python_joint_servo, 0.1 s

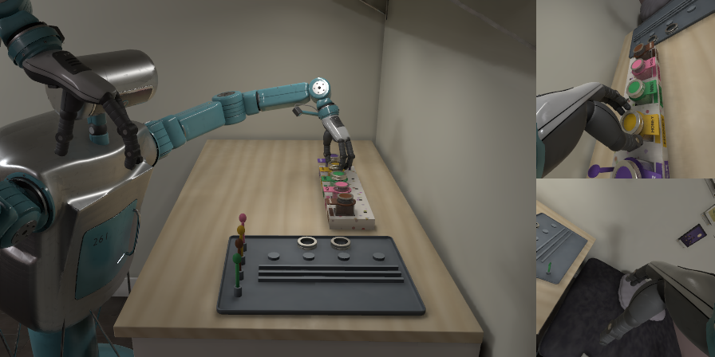R joints 169 60 -79 101 105 -115 45, 444 -314 360, 0 0 -100, 100 0 0, 96, tips 15 -12 123, 21 106 124, 4 106 125. L joints 138 74 -105 61 120 -77 -52, 596 545 83, 0 1 -100, -80 60 1, 52, tips 15 -13 124, 24 -80 125, 6 -80 125. Torso joints 58. Base. Camera 880 -840 566, -32 88 -36, 94 34 0
right.servo_j([2.956, 1.044, -1.378, 1.759, 1.841, -1.999, 0.790])
right.gripper.move(0.096)
right.move_thumb(0.015, -0.012, 0.123)
right.move_index(0.021, 0.106, 0.124)
right.move_middle(0.004, 0.106, 0.125)
left.servo_j([2.407, 1.299, -1.836, 1.064, 2.093, -1.341, -0.907])
left.gripper.move(0.052)
left.move_thumb(0.015, -0.013, 0.124)
left.move_index(0.024, -0.080, 0.125)
left.move_middle(0.006, -0.080, 0.125)
torso.move(0.058)
base.move(0.000, 0.000, 0.000)

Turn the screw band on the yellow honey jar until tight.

left.servo_j([2.474, 1.427, -1.844, 1.368, 1.774, -1.172, -0.291])
